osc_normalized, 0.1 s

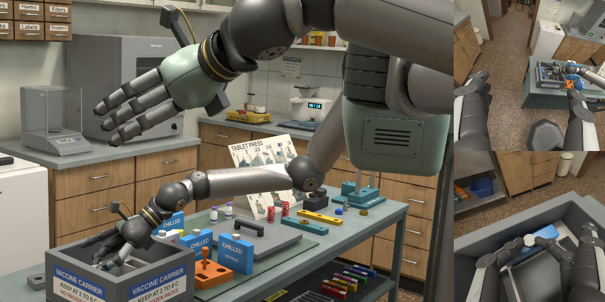R 670 -20 131, 57 52 -63, 68 -73 2, 15, tips 0 -17 144, 23 89 140, 0 16 146, -23 89 140. L 380 380 567, 73 -45 -52, -44 -89 14, 126, tips 0 76 145, 23 -74 147, 0 -74 147, -23 -74 147. Base. Camera 87 1114 678, 24 -95 -20, -97 -25 5

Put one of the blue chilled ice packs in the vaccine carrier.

[0.000, 0.000, 0.000, 0.000, 0.000, 0.000, 0.99, 0.000, -0.053, 0.025, 0.000, 0.000, 0.000, 0.000, 0.079, 0.041, 0.000, 0.000, 0.000, 0.000, 0.000, 0.000, 0.000, 0.000, 0.000, -1.00, 0.000, 0.000, 0.000, 0.000, 0.000, 0.000, 0.000, 0.000, 0.000, 0.000, 0.000, 0.000, 0.000, 0.000, 0.000]
